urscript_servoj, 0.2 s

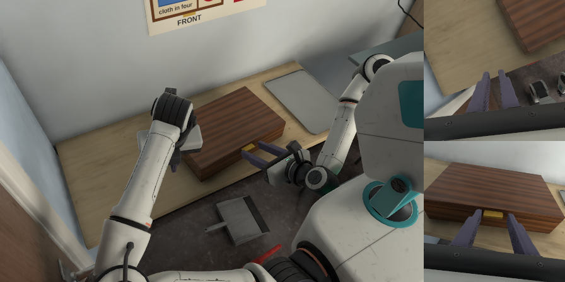R joints 115 -1 -106 128 -131 98 128, 429 44 894, 88 9 -47, 10 -99 0, 54. L joints 148 62 -117 109 -69 95 28, 425 317 993, 25 2 -97, -25 -96 -8, 19. Torso joints 199. Base. Camera -22 452 1652, 55 -32 -77, -48 -88 2
servoj([2.0148, -0.0255, -1.8472, 2.2392, -2.2846, 1.7113, 2.2298]) # right
rq_move(148) # right
servoj([2.5745, 1.0739, -2.0504, 1.9060, -1.2067, 1.6580, 0.4962]) # left
rq_move(218) # left
set_torso([0.199])
set_base([0.000, 0.000, 0.0000])

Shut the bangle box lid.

servoj([2.0703, 0.0809, -1.7511, 2.3013, -2.1567, 1.6886, 2.1551]) # right
rq_move(96) # right
servoj([2.5758, 1.0706, -2.0491, 1.9026, -1.2044, 1.6602, 0.4958]) # left
set_torso([0.198])
set_base([0.000, 0.000, 0.0005])
